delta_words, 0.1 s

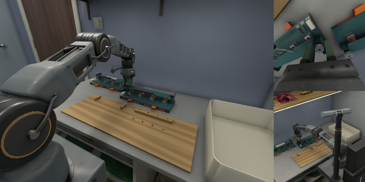R -57 290 776, 0 100 0, -62 0 78, 32. Base. Camera 377, 0 41 91, 100 -1 0

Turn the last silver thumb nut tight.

R right 0 ccw 21 close 14 B500500500
